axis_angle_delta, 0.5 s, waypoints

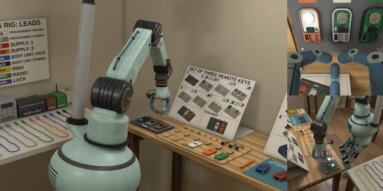R 405 443 52, 0 0 -100, 21 98 0, 12, tips 0 -14 133, 12 7 133, -12 7 133. Base. Camera -509 -1327 770, 40 87 -30, 91 -41 2

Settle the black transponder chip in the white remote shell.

position: -2.1 -0.7 -1.3; rotation: 0.00 0.01 -1.00 14.6; gripper: 1.2; thumb: 0.0 0.0 0.0; index: 0.0 0.0 0.0; middle: 0.0 0.0 0.0
base: 0.0 0.0 0.0
